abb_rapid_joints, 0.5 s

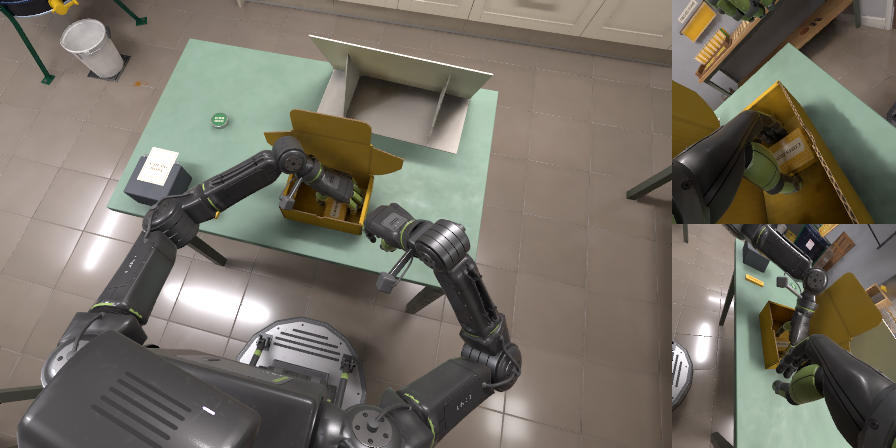R joints 43 43 -18 125 78 -99 0, 400 -179 162, 0 0 -100, 57 82 0, 10, tips 15 34 125, 21 59 125, 4 59 126, -13 60 121, -27 62 109. L joints 65 11 -64 69 84 -70 -43, 514 -54 22, 0 0 -100, 1 100 0, 68, tips 15 -5 124, 21 -88 126, 4 -89 126, -13 -89 122, -27 -90 108. Torso joints 354. Base. Camera 165 -174 909, 32 12 -94, 24 -97 -4
T_ROB_R: MoveAbsJ [43.2,43.1,-17.8,124.9,77.6,-98.6,-0.3], vmax, fine, tool0;
T_ROB_R: g_MoveTo 10.2;
T_ROB_R: Set_thumb [15.2,34.0,124.7];
T_ROB_R: Set_index [20.9,59.1,125.2];
T_ROB_R: Set_middle [4.1,59.2,125.6];
T_ROB_R: Set_ring [-12.7,59.7,121.3];
T_ROB_R: Set_little [-27.2,61.6,109.3];
T_ROB_L: MoveAbsJ [64.7,11.3,-64.4,69.5,83.7,-70.4,-42.6], vmax, fine, tool0;
T_ROB_L: g_MoveTo 68.5;
T_ROB_L: Set_thumb [15.1,-4.9,124.5];
T_ROB_L: Set_index [20.8,-88.2,125.6];
T_ROB_L: Set_middle [3.8,-88.6,125.8];
T_ROB_L: Set_ring [-12.6,-88.6,122.1];
T_ROB_L: Set_little [-27.4,-90.4,108.4];
Set_torso [354.0];
Set_base [0.0,0.0,0.0];

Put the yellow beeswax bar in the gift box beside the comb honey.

T_ROB_R: MoveAbsJ [43.1,43.0,-17.8,125.0,77.6,-98.5,-0.3], vmax, fine, tool0;
T_ROB_R: Set_thumb [15.3,34.0,124.7];
T_ROB_R: Set_index [20.9,59.2,125.2];
T_ROB_R: Set_middle [4.1,59.3,126.2];
T_ROB_L: MoveAbsJ [70.9,13.5,-62.6,73.9,87.4,-75.8,-37.6], vmax, fine, tool0;
T_ROB_L: g_MoveTo 58.7;
T_ROB_L: Set_thumb [15.1,-10.1,124.4];
T_ROB_L: Set_index [20.8,-84.2,125.6];
T_ROB_L: Set_middle [3.8,-83.6,125.8];
T_ROB_L: Set_ring [-12.6,-83.7,121.5];
T_ROB_L: Set_little [-27.4,-83.4,109.4];
Set_base [-0.1,-0.1,0.0];
